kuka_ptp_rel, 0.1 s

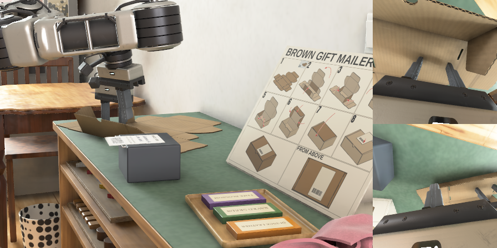R joints 103 58 -99 133 -94 83 -109, 360 -188 97, 21 2 -98, -8 100 0, 0. L joints 101 11 -115 82 -75 69 -109, 470 20 18, 0 0 -100, -9 100 0, 58. Torso joints 322. Base. Camera -436 -1244 340, 67 71 -20, 73 -68 1

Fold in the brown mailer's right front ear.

L: PTP_REL {A1 -0.21, A2 -0.12, A3 -0.11, A4 -0.04, A5 -0.15, A6 -0.20, A7 0.12}
